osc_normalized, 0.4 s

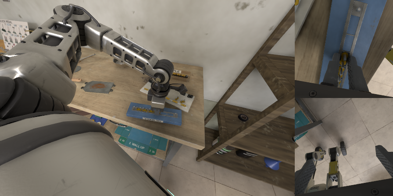R 373 -279 235, 0 0 -100, 0 -100 0, 110. L 349 187 36, 0 0 -100, -89 -46 0, 16. Base. Head 39 48. Camera 102 49 429, 53 42 -74, 62 -78 0

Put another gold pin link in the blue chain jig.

[0.000, 0.000, 0.000, 0.000, 0.000, 0.000, -1.00, 0.032, -0.007, 0.135, 0.001, -0.001, 0.262, 0.63, 0.000, 0.000, 0.000, 0.000, 0.000]
